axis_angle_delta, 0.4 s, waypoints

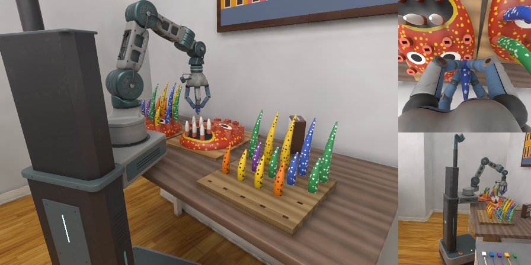R 518 -86 957, 1 0 -100, 91 42 1, 18, tips 0 -17 157, 19 0 157, 0 19 157, -18 0 156. Base. Camera -567 -506 1203, 88 34 -32, 35 -94 -3

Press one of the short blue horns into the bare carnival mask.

position: 0.7 0.8 -1.2; rotation: 0.72 -0.64 0.25 0.6; gripper: 0.3; thumb: 0.0 1.5 -0.7; index: -2.4 0.1 -1.4; middle: 0.1 -2.5 -1.3; ring: 2.1 0.1 -1.2
base: 0.0 0.0 0.0
